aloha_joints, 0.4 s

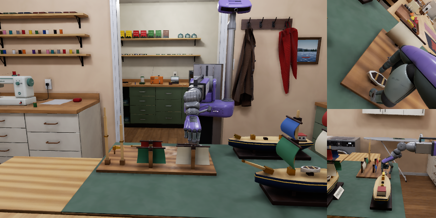R joints -5 88 90 9 -52 -15, 721 94 37, 0 0 -100, 96 29 0, 22, tips 15 17 122, 15 73 123, 6 36 86, -8 31 78, -18 32 70. Torso joints 615. Base. Camera 1688 287 406, -92 -33 -20, -34 94 0
[-0.081, 1.540, 0.090, 0.162, -0.911, -0.265, 0.24, 0.015, 0.017, 0.122, 0.015, 0.073, 0.123, 0.006, 0.036, 0.086, -0.008, 0.031, 0.078, -0.018, 0.032, 0.070, 0.615, 0.000, 0.000, 0.000]

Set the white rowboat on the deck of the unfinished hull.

[-0.080, 1.541, 0.090, 0.163, -0.912, -0.266, 0.09, 0.016, 0.025, 0.121, 0.016, 0.066, 0.123, 0.006, 0.035, 0.085, -0.008, 0.031, 0.076, -0.017, 0.032, 0.069, 0.615, 0.000, 0.000, 0.000]
